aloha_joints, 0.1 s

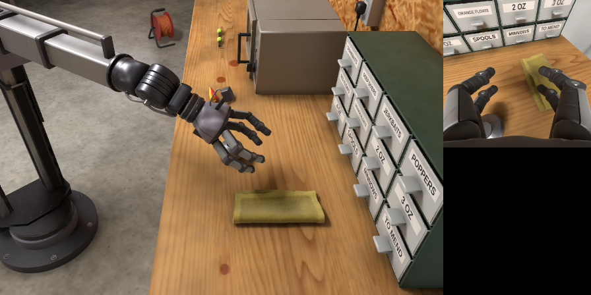R joints -11 157 196 31 -36 54, 1049 271 90, 74 45 -50, 52 -85 0, 73, tips 18 -45 146, 18 44 146, -18 45 146, -18 -45 147. Torso joints 784. Camera 1430 -219 608, -54 54 -64, 71 71 0
[-0.194, 0.157, 0.196, 0.537, -0.626, 0.941, 0.58, 0.018, -0.045, 0.146, 0.018, 0.044, 0.146, -0.018, 0.045, 0.146, -0.018, -0.045, 0.147, 0.784]

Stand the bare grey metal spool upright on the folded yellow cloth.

[-0.255, 0.130, 0.169, 0.259, -0.555, 1.269, 0.58, 0.018, -0.045, 0.146, 0.018, 0.045, 0.146, -0.018, 0.046, 0.147, -0.018, -0.046, 0.146, 0.786]
